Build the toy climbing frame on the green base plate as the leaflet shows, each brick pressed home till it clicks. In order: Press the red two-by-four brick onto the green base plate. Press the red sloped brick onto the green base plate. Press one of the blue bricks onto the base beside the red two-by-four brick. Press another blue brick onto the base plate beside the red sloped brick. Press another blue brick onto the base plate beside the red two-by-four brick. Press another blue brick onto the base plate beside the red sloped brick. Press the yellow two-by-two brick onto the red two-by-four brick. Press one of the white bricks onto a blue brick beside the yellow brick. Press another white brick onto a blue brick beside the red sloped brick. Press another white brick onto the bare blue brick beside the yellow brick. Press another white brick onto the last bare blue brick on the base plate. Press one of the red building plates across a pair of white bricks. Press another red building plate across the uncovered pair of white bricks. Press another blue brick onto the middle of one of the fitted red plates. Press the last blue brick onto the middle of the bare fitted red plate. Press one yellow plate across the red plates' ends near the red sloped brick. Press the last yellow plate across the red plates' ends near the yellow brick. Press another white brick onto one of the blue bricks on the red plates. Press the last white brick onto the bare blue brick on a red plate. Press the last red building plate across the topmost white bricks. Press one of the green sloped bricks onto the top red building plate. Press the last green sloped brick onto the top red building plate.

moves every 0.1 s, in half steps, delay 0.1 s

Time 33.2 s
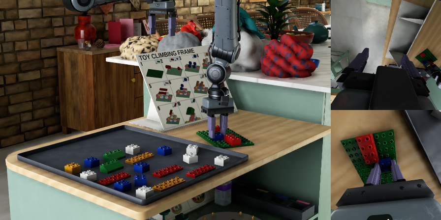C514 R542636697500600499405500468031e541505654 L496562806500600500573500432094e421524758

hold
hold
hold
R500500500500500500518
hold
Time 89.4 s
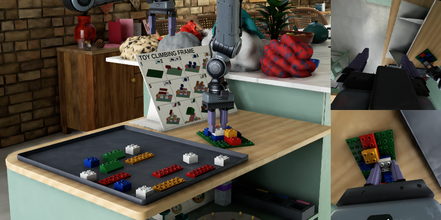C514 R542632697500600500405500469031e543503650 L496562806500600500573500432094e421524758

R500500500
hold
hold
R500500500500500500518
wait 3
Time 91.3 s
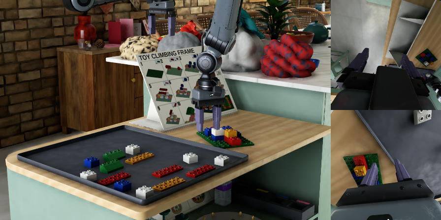C514 R532624674500600500409500459049e546494630 L496562806500600500573500432094e421523758

R456506408500490500500e492484451
R458512409500490500500
R462516414502488501500
R468522433502490501500
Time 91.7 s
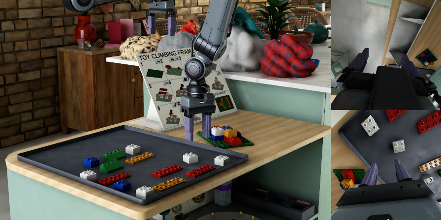C514 R521627651500600500413500451049e543491617 L496562806500600500573500432094e421524758

R480524455500494500500
R490518483
R498510496
hold
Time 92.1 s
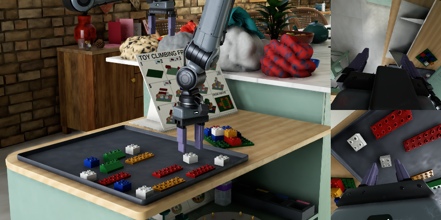C514 R517631643500600500415500447049e541492616 L496562806500600500574500432094e421524758

hold
hold
R500506500
R501514498
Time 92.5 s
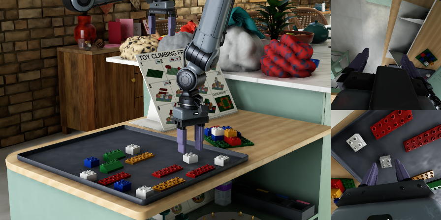C514 R517631643500600500415500447049e541493617 L496562806500600500573500432094e421524758

R500520500
R500524500500502500500
R500520500
R500512500
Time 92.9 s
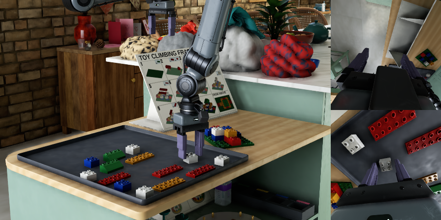C514 R517636642500600500415500448049e539497619 L496562806500600500573500432094e421524758

hold
hold
hold
R500500500500500500472
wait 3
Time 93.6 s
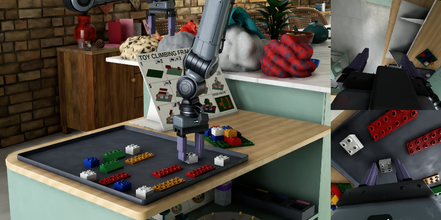C514 R517637642500600500415500448049e539497619 L496562806500600500573500432094e421524758

hold
hold
hold
hold
R500492500
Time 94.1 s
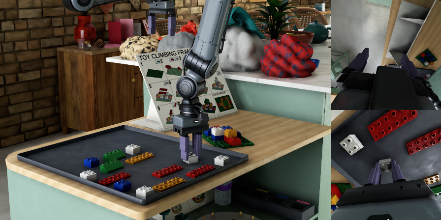C514 R517637642500600500415500448031e539497619 L496562806500600500573500432094e421524758

R500476500
R506460516
R514448543500504500500e522468500
R521452572500508500500e523476516
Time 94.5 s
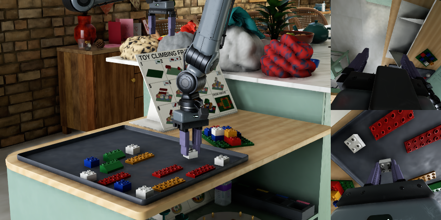C514 R518630645500600500414500448031e542492617 L496562806500600500573500432094e421523758

R527466593500510500500
R528478601500510500500
R529484604500510500500
R530488602500510500500
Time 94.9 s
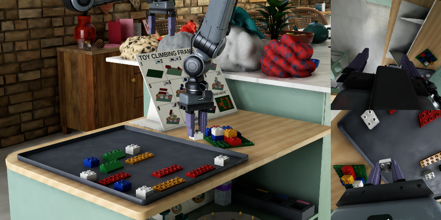C514 R523623663500600500411500454031e545491623 L496562806500600500573500432094e421523758

R530490602500510500500
R530492602498510499500e505520571
R532496603498510499500e504520577
R531498605500510500500e498522578
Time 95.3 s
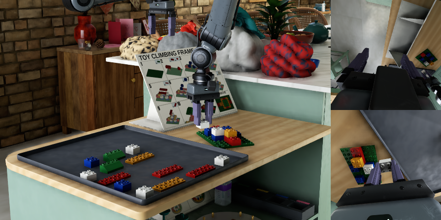C514 R531621688501600500407500462031e546497640 L496562806500600500573500432094e421523758

R529502599500508500500
R525506584500508500500
R516514559
R509518533500502500500
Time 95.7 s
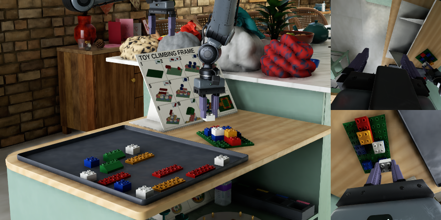C514 R536622709500600500405500468031e544502655 L496562806500600500574500432094e421523758

R504514512
R502506501
hold
hold
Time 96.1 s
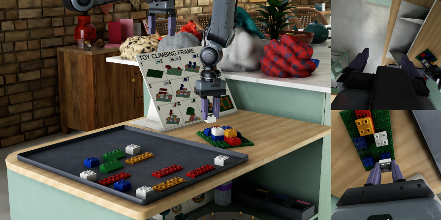C514 R537624712500600500405500469031e543503658 L496562806500600500573500432094e421523758

hold
hold
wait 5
R500508500
R499516497
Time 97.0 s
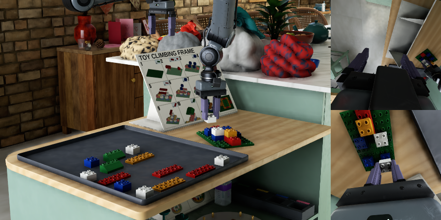C514 R537624711500600500405500469031e543503657 L496562806500600500573500432094e421523758

R498520499502500501500
R500520500
R500516500
R500512500
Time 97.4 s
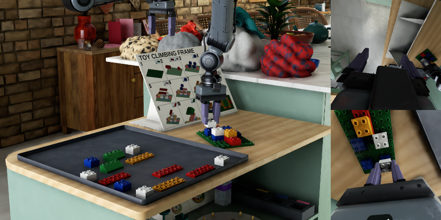C514 R537629711500600500405500469031e540505659 L496562806500600500573500432094e421523758

R498508499
R498508499
R500510500
R498512499
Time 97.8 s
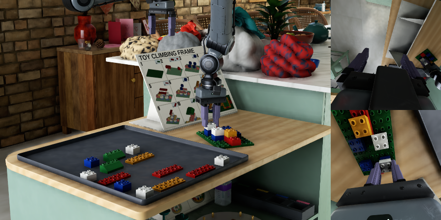C514 R537631711499600500405500469031e539506660 L496562806500600500573500432094e421523758

R498516499
R498516499
R497516498
hold
R498508499
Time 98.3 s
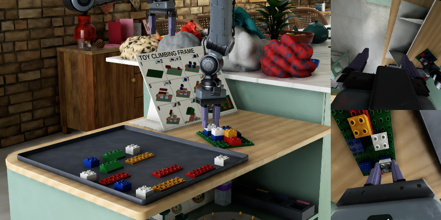C514 R537631711500600500405500469031e539506660 L496562806500600500573500432094e421523758

R500502500
hold
hold
hold
hold
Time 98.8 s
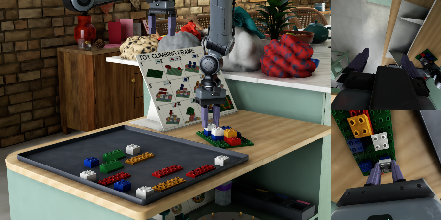C514 R537631711500600500405500469031e539506660 L496562806500600500573500432094e421523758

R500500500500500500518
hold
hold
hold
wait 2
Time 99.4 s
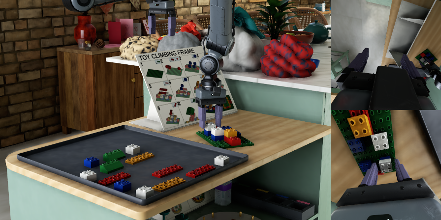C514 R537631711500600500405500469049e539506660 L496562806500600500573500432094e421523758

R500492500
R500476500
R503466478498496499500
R503468439498488499500e531466444
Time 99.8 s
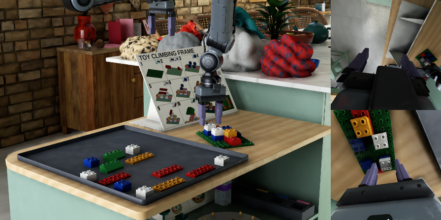C514 R537627709500600500405500467049e542504656 L496562806500600500574500432094e421523758

R501476409500480500500e530460426
R502484397500478500500
R503492396500476500500
R502496393502476501500
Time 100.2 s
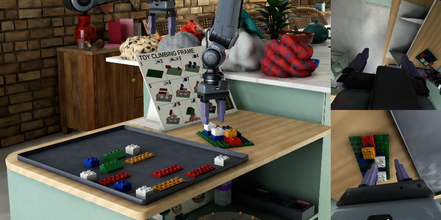C514 R538623691501600500411500455049e546497644 L496562806500600500573500432094e421523758

R502500393502478501500
R503502396500478500500
R501506395499476502500
R503508396500476500500
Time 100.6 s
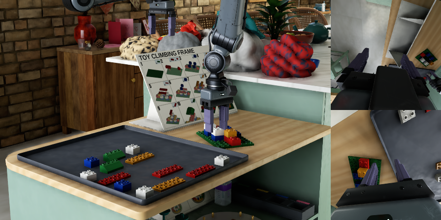C514 R538623667500600500421500439049e547490628 L496562806500600500573500432094e421523758

R503512396500476500500
R503518396500476500500e495484468
R502524412500480500500
R503530439500486500500
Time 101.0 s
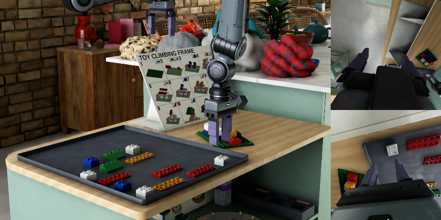C514 R539627642500600500434500425049e546486617 L496562806500600500573500432094e421524758

R500528464500492500500
R499516487500496500500
hold
hold
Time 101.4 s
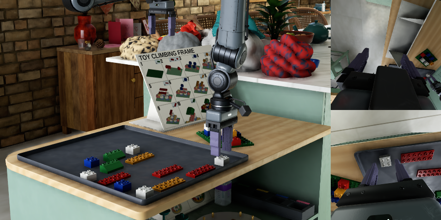C514 R539631637500600500438500422049e544488617 L496562806500600500573500432094e421524758

hold
R500506500
R500514500
R500522500
R499524502
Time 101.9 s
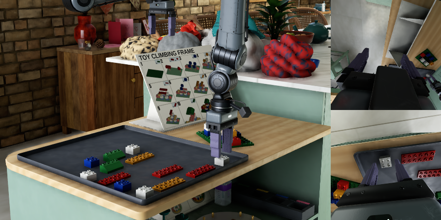C514 R539633637500600500438500422049e544490619 L496562806500600500573500432094e421524758

R500518500
R500512500
hold
hold
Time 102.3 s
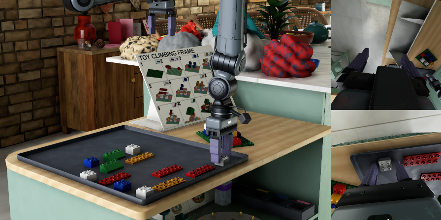C514 R539637637500600500438500422049e543493620 L496562806500600500573500432094e421524758

hold
hold
R500500500500500500472
hold
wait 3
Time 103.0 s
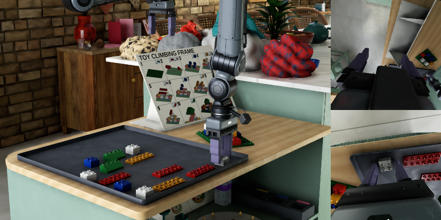C514 R539637637500600500438500422032e543493620 L496562806500600500573500432094e421524758

hold
R500498500
R500486500
R502470504
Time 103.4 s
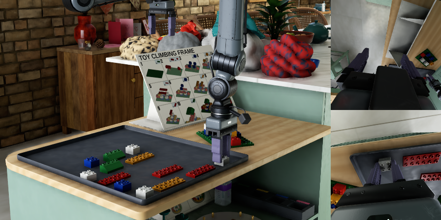C514 R539635637500600500438500422031e543492620 L496562806500600500573500432094e421524758

R509454526500506500500
R514448551500514500500
R521458577500520500500
R523472591500524500500
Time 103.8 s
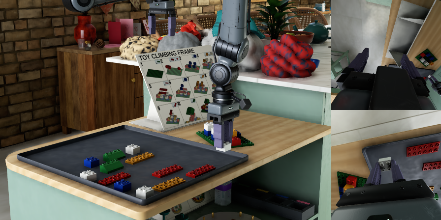C514 R542625647500600500430500428031e546486618 L496562806500600500573500432094e421524758

R526480597500526500500e514508543
R528486598500526500500
R529488599500524500500
R526492597499524502500
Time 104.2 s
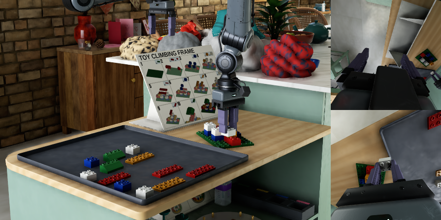C514 R548622669500600500418500443031e549488628 L496562806500600500573500432094e421523758

R527494600500524500500
R527496600500524500500
R527500596500524500500
R525504589500522500500e496522574
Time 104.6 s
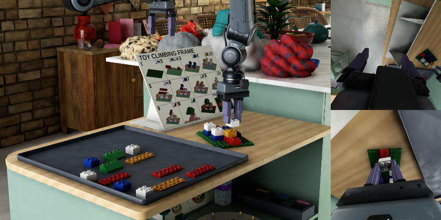C514 R554621689500600500409500458031e549493639 L496562806500600500574500432094e421523758

R517512567500518500500
R513516542500512500500
R505514518
R502510504
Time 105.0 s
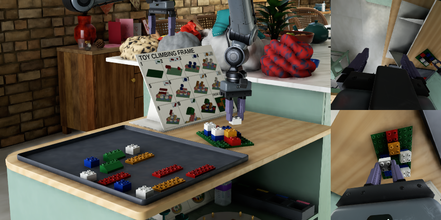C514 R557624702499600500405499469031e547498654 L496562806500600500573500432094e421524758

hold
hold
hold
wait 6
R500508500
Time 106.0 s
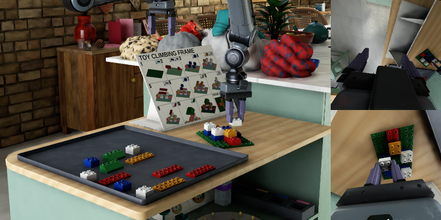C514 R557624702500600500405500469031e546498654 L496562806500600500573500432094e421524758

R499516502499500497500
R499520502
R500520500
R500516500
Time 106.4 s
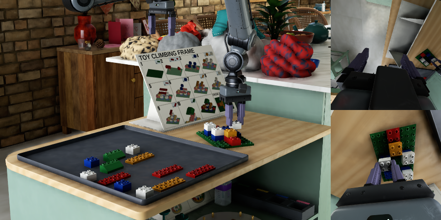C514 R557628702501600500405501469031e545500655 L496562806500600500573500432094e421524758

R500510500
R500508500
R500508500
R498510499
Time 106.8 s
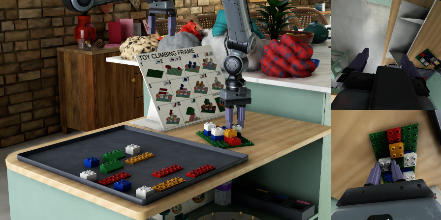C514 R557630702501600500405501469031e543502657 L496562806500600500573500432094e421524758

R498512499
R498516499
R497516498
R497516498500500500500
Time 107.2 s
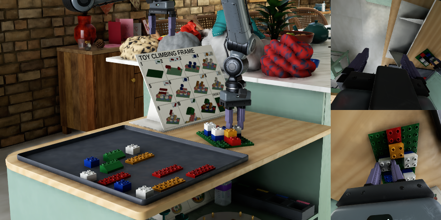C514 R557631702500600500405500469031e543503658 L496562806500600500573500432094e421524758

R497514498
R498508499
R498502499
R500500500
hold
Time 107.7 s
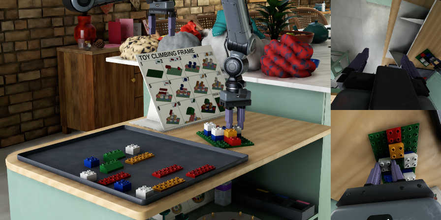C514 R557631702500600500405500469031e543503658 L496562806500600500574500432094e421524758

hold
R500500500500500500518
hold
hold
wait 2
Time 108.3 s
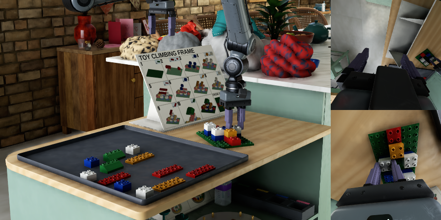C514 R557631702500600500405500469047e543503658 L496562806500600500573500432094e421524758

hold
R500498500
R500486500
R495472497
R468468483500494500500
